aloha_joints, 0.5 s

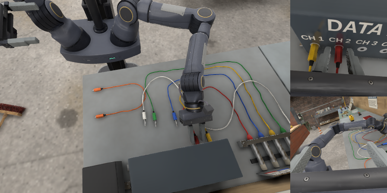R joints -8 -1 -19 116 61 93 74, 318 -101 1195, -7 100 -7, 97 5 -22, 110. L joints 62 70 79 85 61 -42 40, 684 406 916, 81 6 -58, 8 -100 0, 30. Torso joints 489. Camera 737 206 1495, -40 3 -91, 11 99 -2
[1.079, 1.221, 1.387, 1.479, 1.057, -0.728, 0.705, 0.28, -0.136, -0.015, -0.335, 2.031, 1.073, 1.616, 1.299, 1.00, 0.489]

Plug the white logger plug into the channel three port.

[1.156, 1.150, 1.445, 1.774, 0.974, -0.854, 0.909, 0.28, -0.134, -0.010, -0.338, 2.036, 1.072, 1.616, 1.289, 1.00, 0.491]
